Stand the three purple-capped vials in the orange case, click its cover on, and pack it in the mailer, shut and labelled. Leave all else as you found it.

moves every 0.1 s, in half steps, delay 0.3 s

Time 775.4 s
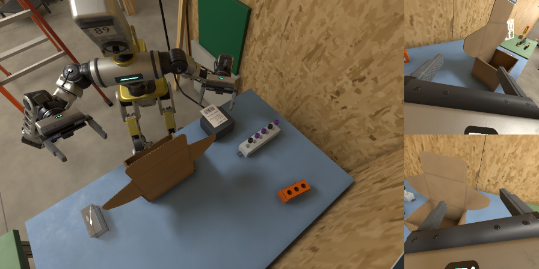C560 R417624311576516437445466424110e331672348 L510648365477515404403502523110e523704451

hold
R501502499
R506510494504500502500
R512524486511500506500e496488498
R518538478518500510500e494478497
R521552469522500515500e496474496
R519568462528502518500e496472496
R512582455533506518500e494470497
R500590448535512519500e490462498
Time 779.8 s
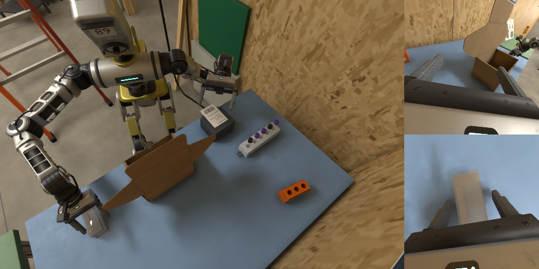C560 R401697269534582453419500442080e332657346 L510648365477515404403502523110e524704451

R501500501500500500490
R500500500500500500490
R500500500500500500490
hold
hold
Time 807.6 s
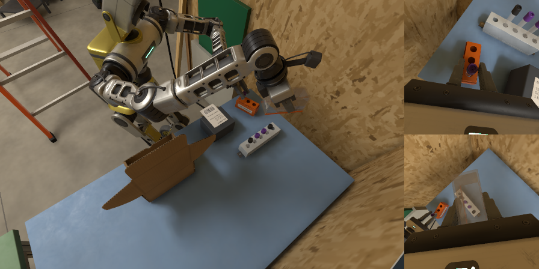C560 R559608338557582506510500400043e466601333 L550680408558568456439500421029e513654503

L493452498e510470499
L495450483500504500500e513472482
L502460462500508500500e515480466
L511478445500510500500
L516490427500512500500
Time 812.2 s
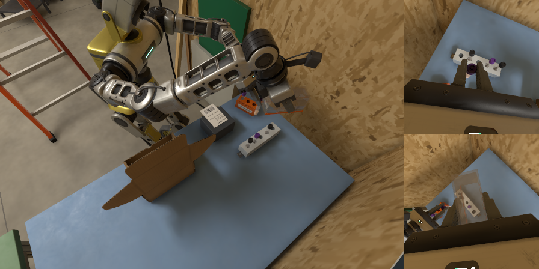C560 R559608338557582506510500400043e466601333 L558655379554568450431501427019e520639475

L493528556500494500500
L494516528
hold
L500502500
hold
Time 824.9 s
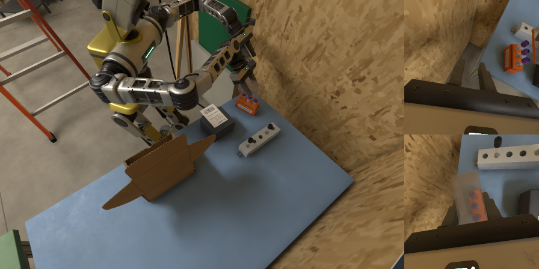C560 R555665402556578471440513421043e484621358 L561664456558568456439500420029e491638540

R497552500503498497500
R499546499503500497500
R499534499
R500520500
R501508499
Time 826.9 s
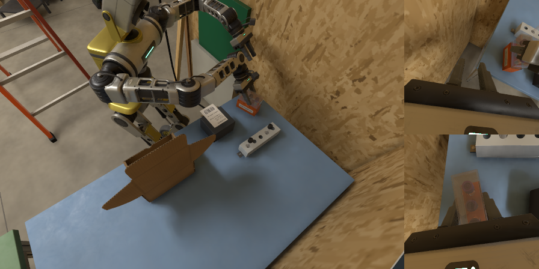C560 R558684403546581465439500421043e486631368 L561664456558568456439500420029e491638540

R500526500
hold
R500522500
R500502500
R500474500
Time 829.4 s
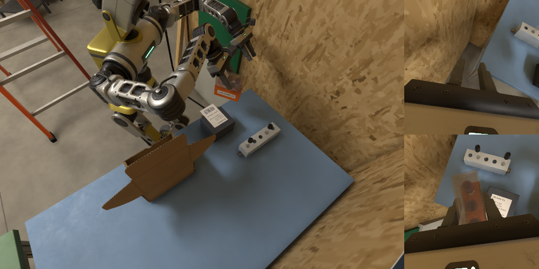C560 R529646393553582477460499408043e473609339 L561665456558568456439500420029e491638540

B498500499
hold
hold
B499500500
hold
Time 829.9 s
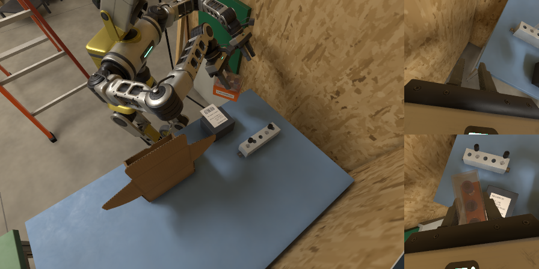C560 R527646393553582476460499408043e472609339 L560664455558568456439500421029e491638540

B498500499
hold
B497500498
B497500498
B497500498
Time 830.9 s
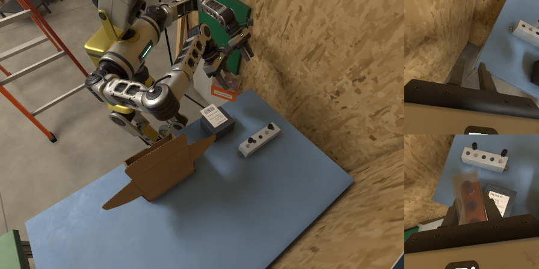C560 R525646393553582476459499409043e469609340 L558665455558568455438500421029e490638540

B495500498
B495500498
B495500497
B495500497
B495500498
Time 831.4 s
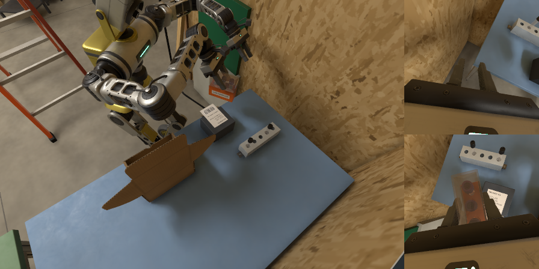C560 R522646393552582476458499409043e466609340 L556664455557568455438500422029e488638541

B495500498
B495500497
B494500497
B494500498
B495500498
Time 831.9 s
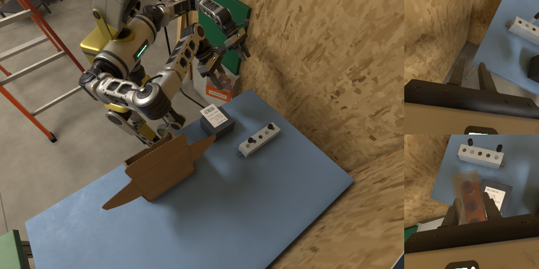C560 R519646393552582475458499409043e463609340 L554665454557568454437500422029e486638541

B495500497
B495500497
B495500497
B495500498
B495500498
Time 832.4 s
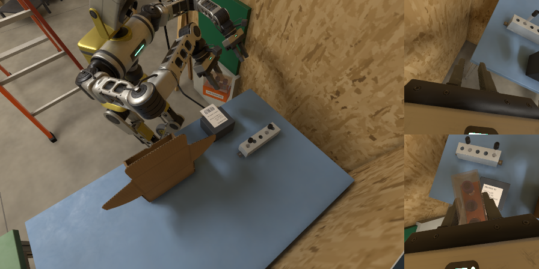C560 R516646393552582475457499410043e459609341 L551665454556568454436500423029e485638541

B495500498
B495500497
B495500498
B496500498
B496500498
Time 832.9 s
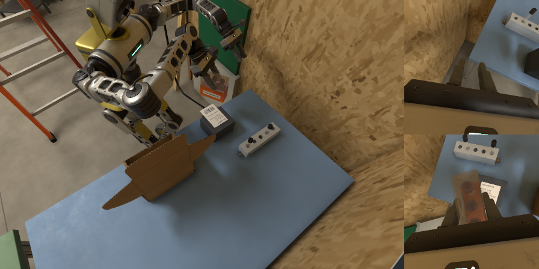C560 R513646393552582474456499410043e455609341 L549664453556568453436500423029e483638541

B496500498
B496500498
B497500498
B498500499
B498500499
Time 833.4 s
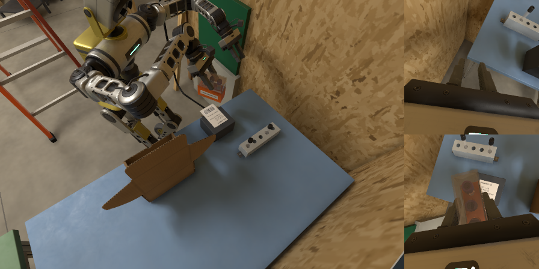C560 R511646392551582474455499411043e452609342 L547665453556568453435500424029e482638541

B498500499
B498500499
B498500499
hold
hold
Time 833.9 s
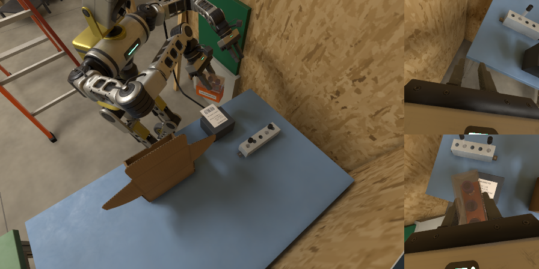C560 R509646392551582473455499411043e450609342 L545665453555568452435500424029e481638541

hold
B499500500
B496500498
B494500497
hold
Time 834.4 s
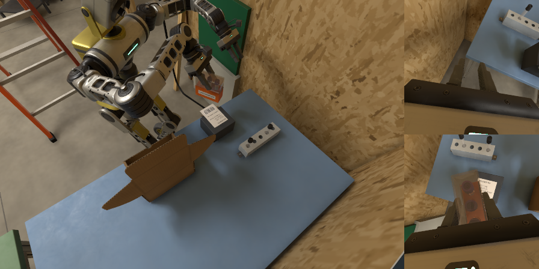C560 R508646392551582473455499411043e450609342 L545665452555568452434500424029e481638541

hold
B500500500
hold
B499500499
B498500499
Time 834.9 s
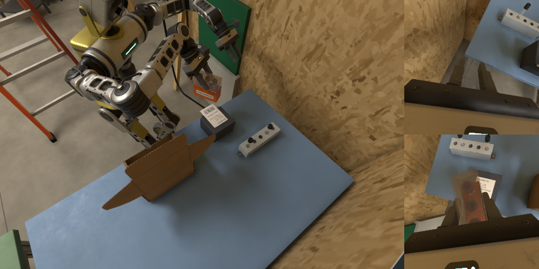C560 R506646393551582473454499411043e448609342 L543664452555568452434500425029e480638542

B498500499
B498500499
B497500499
B497500499
B497500499
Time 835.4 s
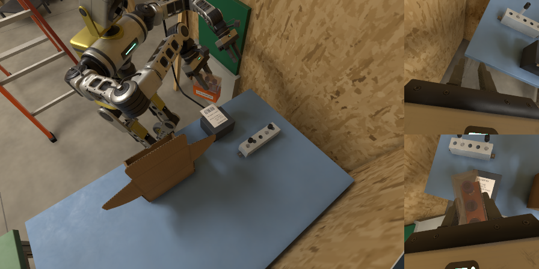C560 R506646392551582473454499411043e447609342 L543664452555568452434500425029e479638542

B497500498
B496500498
B496500498
B496500498
B496500498
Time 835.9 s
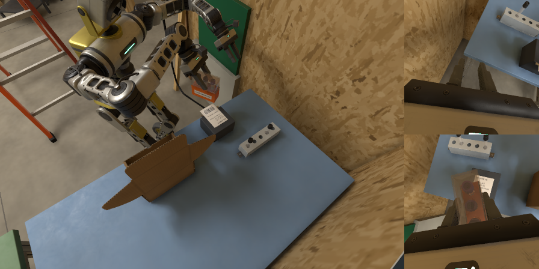C560 R504646392551582473453499412043e445609343 L541665452555568452433500425029e478638542

B495500498
B495500498
B495500497
B495500497
B495500498
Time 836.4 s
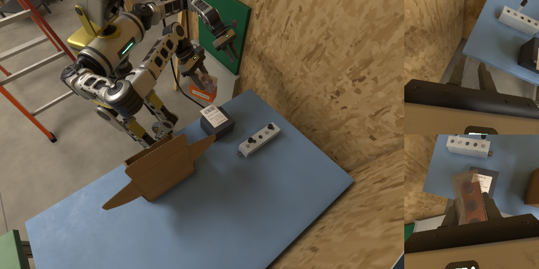C560 R502646393551582472453499412043e442609343 L539665452554568451433500426029e477638542

B495500498
B494500497
B494500497
B494500497
B495500498
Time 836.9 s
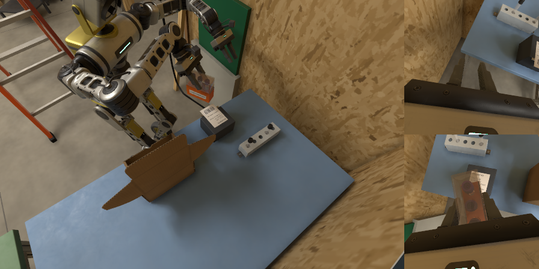C560 R499646393551582472452499412043e439609344 L537664452554568451432500426029e475638542

B495500498
B495500497
B495500497
B495500498
B495500498
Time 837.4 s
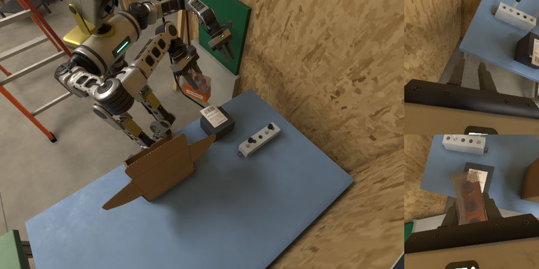C560 R495646393550582471451499413043e435609345 L534665451553568450432500427029e473638543

B495500497
B495500497
B495500498
B496500498
B496500498
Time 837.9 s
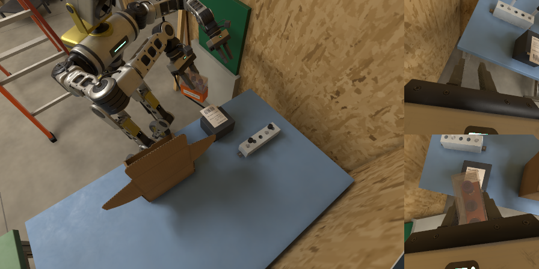C560 R492646393550582471450499413043e431609345 L532665451553568450431500428029e472638543

B496500498
B497500499
B497500499
B497500499
B497500498
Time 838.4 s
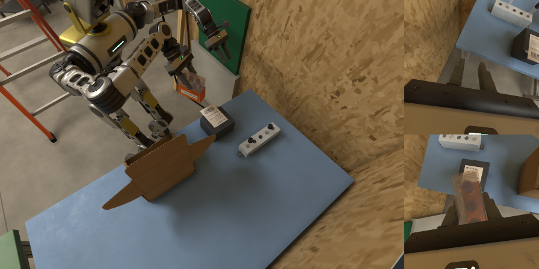C560 R490646393550582470449499414043e428609346 L530665451552568449430500428029e471638543

hold
B498500499
hold
hold
B499500500
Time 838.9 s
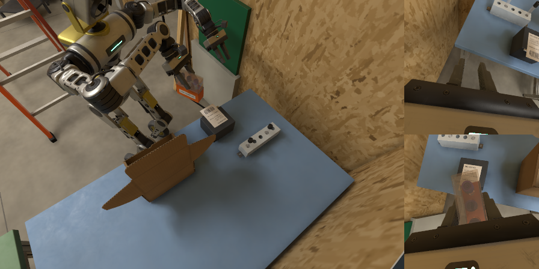C560 R488646393550582470449499414043e426609346 L528664451552568449430500429029e470638543

hold
B499500499
B497500498
B496500498
hold
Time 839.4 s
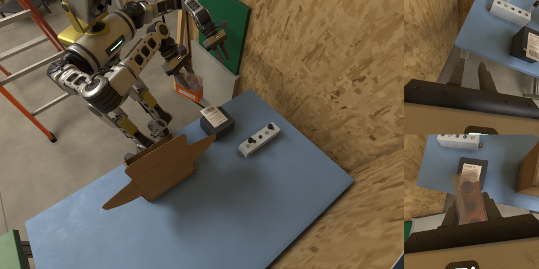C560 R487646393549582470449499414043e426609347 L528665451552568449430500429029e469638544

hold
hold
B499500500
B499500499
B498500499
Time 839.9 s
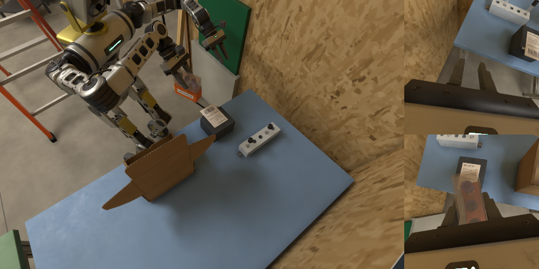C560 R486646393549582470449499414043e424609347 L527664451552568449429500429029e469638544

hold
B498500499
B497500498
B496500498
B496500498
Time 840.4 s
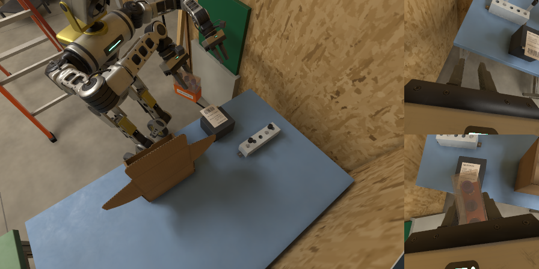C560 R486646393549582470448499414043e424609347 L526665451552568449429500429029e468638544

B497500498
B497500498
B496500499
B495500498
B495500498
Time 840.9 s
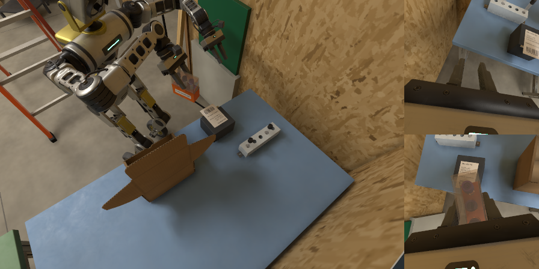C560 R483646393549582469448499415043e421609348 L524664450552568448429500430029e467638544

B495500498
B495500498
B495500497
B495500497
B495500497
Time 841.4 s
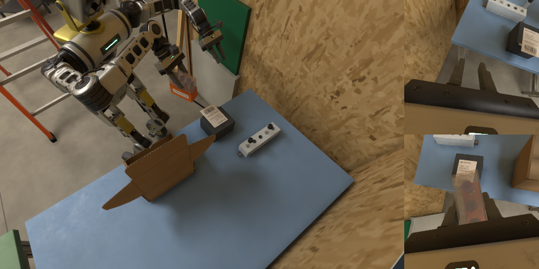C560 R481646394549582469447499415043e418609348 L522665450551568448428500430029e466638544

B495500498
B495500498
B494500497
B494500497
B495500497
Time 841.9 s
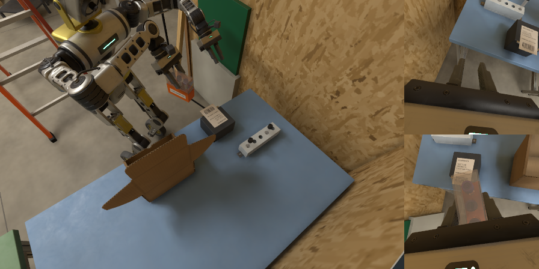C560 R478646394549582469446499416043e415609349 L520665450551568447428500431029e464638545

B495500498
B495500498
B495500497
B495500497
B495500498
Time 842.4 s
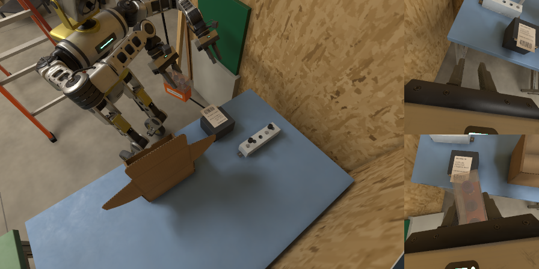C560 R475646394548582468445499416043e411609350 L517665450550568447427500432029e463638545

B495500498
B495500498
B496500498
B496500498
B496500498
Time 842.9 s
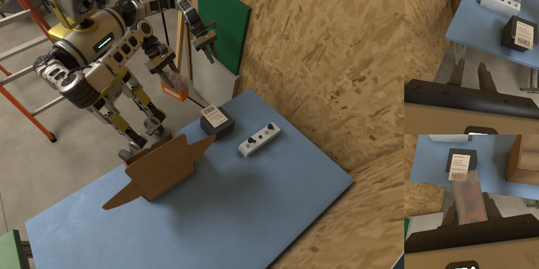C560 R472646394548582468445499417043e408609351 L515665450550568446426500432029e461638546

B496500498
B497500498
B497500499
B498500499
B498500499
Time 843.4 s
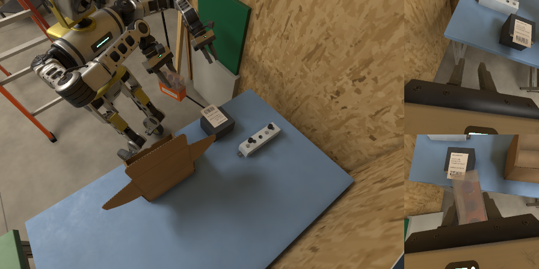C560 R469646395548582467444499417043e405609352 L513664450549568446426500433029e460638546

B498500499
B498500499
hold
B499500500
hold
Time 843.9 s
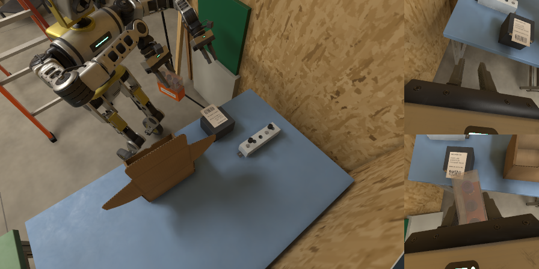C560 R468646395548582467444499417043e403609352 L512665450549568446426500433029e459638546

B498500499
B491500495
B484501492
B483501492
hold
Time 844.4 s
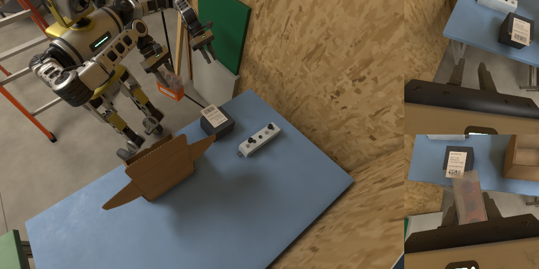C560 R467646395547582467444499417043e403609352 L511665450549568446425500433029e459638546

hold
B502499499
B502499498
B502500498
B502501497
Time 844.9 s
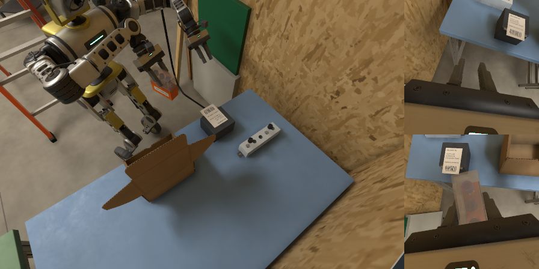C560 R461646396547581466442499419043e396609355 L506664450548568445424500435029e455638548

B503500496
B503500496
B503500496
B503500495
B504500494
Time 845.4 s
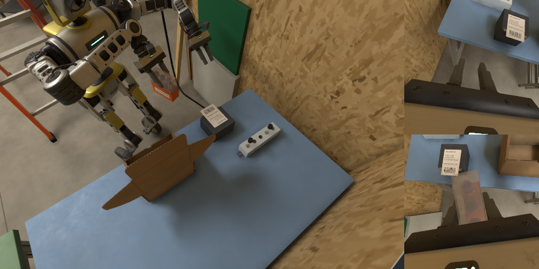C560 R462646394546582465441499419043e396609354 L507665448547568444423500436029e457638546

B504500494
B504500494
B505500494
B505500493
B505500493
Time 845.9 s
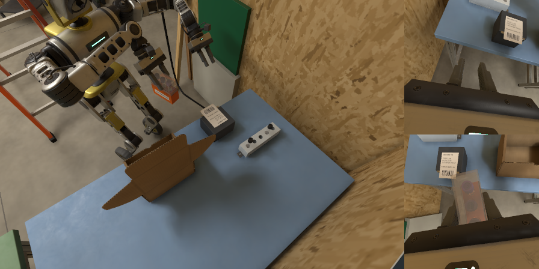C560 R462646391546582465440499420043e395609352 L508665444546568443422500437029e461638543

B505500493
B506500493
B506500492
B505500492
B505500492
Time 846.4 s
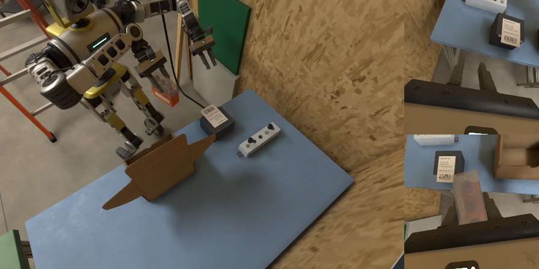C560 R463646387545582463438499422043e395609350 L510664439545568442421500439029e465638539

B505500493
B505500493
B505500493
B505500493
B505500493
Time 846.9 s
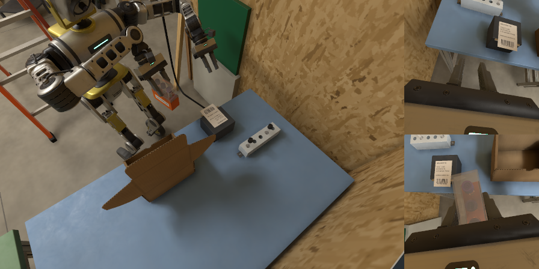C560 R463646383544582462435499424043e394609347 L512664433543568441419500442029e470638534

B505500494
B504500494
B503500495
B503500495
B503500496
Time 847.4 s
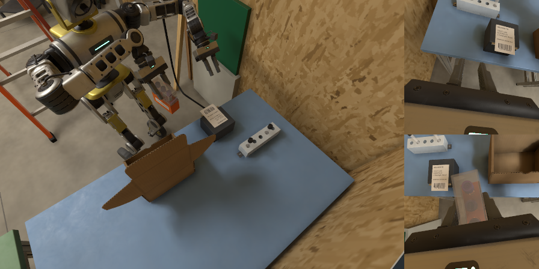C560 R463646379543582461433499425043e394609345 L514665428541568440417500444029e475638530

B503500496
B503500497
B502500497
B502500498
B501500498
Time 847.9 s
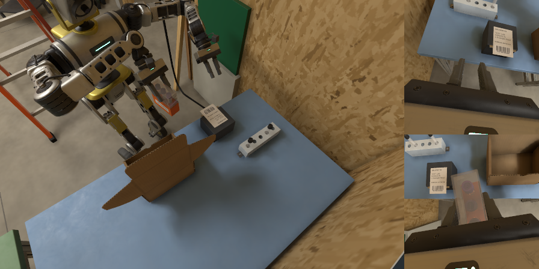C560 R464646376542582460432499427043e393609344 L515665424540568439416500445029e477638527

hold
hold
hold
B501500499
hold
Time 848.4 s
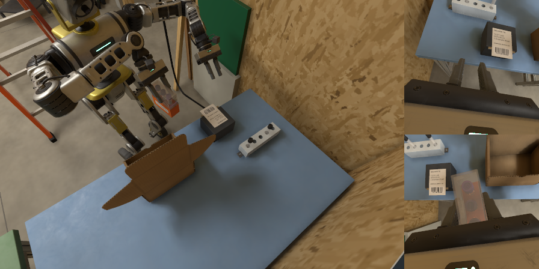C560 R464646375542582460431499427043e393609343 L515665422540568439416500446029e478638526

B502500498
B502500497
B502500497
B503500496
B503500496
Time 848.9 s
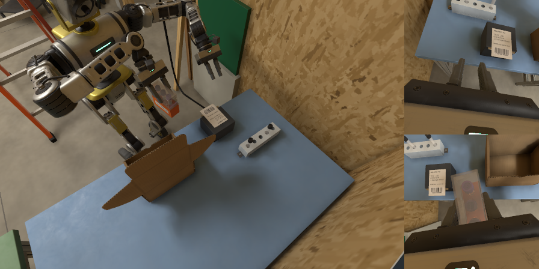C560 R464646374542582460431499427043e393609343 L516664422540568439416500446029e479638525

B503500495
B503500495
B504500495
B505500494
B505500494
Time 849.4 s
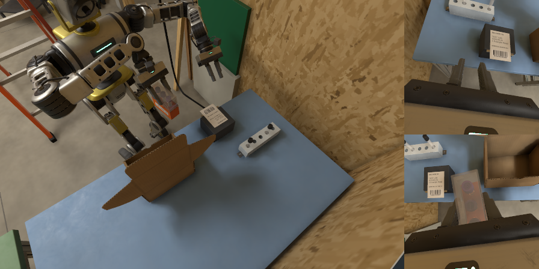C560 R464646372541582459430499428043e393609341 L516665419539568438415500447029e481638523

B504500494
B504500493
B505500493
B506500493
B506499493
